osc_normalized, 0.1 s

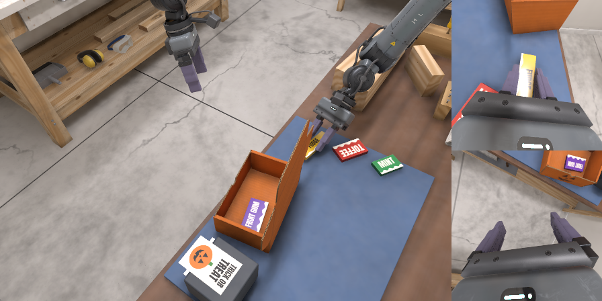R 383 64 1030, 5 31 -95, 82 53 22, 94. L 261 361 842, 73 -15 -67, -20 -98 0, 33. Base. Camera 883 565 1596, -48 -41 -78, -60 80 -5

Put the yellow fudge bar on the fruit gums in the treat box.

[0.000, 0.000, 0.000, 0.000, 0.000, 0.000, -1.00, -0.012, -0.001, 0.118, 0.000, -0.002, 0.008, 0.38, 0.000, 0.000, 0.000]
